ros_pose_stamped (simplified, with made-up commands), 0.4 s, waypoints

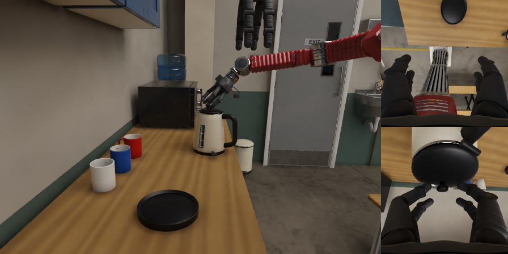R 558 -655 238, 69 14 -71, -20 98 0, 49, tips 18 -33 147, 18 33 146, -18 33 146, -18 -32 146. L 466 -72 473, 0 0 -100, 0 -100 0, 126, tips 18 74 147, 18 -74 147, -18 -74 147, -18 74 147. Camera 562 504 438, 6 -96 -27, -100 -7 1
right_pose: {position: {x: 0.5580, y: -0.6551, z: 0.2383}, orientation: {x: -0.091, y: 0.920, z: 0.039, w: 0.379}}
right_gripper: {position: 0.0493}
right_thumb: {thumb_x: 0.0184, thumb_y: -0.0327, thumb_z: 0.1467}
right_index: {index_x: 0.0184, index_y: 0.0326, index_z: 0.1464}
right_middle: {middle_x: -0.0184, middle_y: 0.0326, middle_z: 0.1464}
right_ring: {ring_x: -0.0184, ring_y: -0.0324, ring_z: 0.1462}
left_pose: {position: {x: 0.4664, y: -0.0723, z: 0.4725}, orientation: {x: 1.000, y: 0.000, z: 0.000, w: 0.000}}
left_gripper: {position: 0.1261}
left_thumb: {thumb_x: 0.0184, thumb_y: 0.0740, thumb_z: 0.1466}
left_index: {index_x: 0.0184, index_y: -0.0741, index_z: 0.1465}
left_middle: {middle_x: -0.0184, middle_y: -0.0741, middle_z: 0.1465}
left_ring: {ring_x: -0.0184, ring_y: 0.0741, ring_z: 0.1465}

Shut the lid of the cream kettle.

right_pose: {position: {x: 0.5580, y: -0.6558, z: 0.2141}, orientation: {x: -0.090, y: 0.920, z: 0.037, w: 0.380}}
right_gripper: {position: 0.0497}
right_thumb: {thumb_x: 0.0184, thumb_y: -0.0334, thumb_z: 0.1460}
right_index: {index_x: 0.0184, index_y: 0.0330, index_z: 0.1465}
right_middle: {middle_x: -0.0184, middle_y: 0.0330, middle_z: 0.1465}
right_ring: {ring_x: -0.0184, ring_y: -0.0328, ring_z: 0.1463}
left_pose: {position: {x: 0.4658, y: -0.0722, z: 0.4727}, orientation: {x: 1.000, y: 0.000, z: 0.000, w: 0.000}}
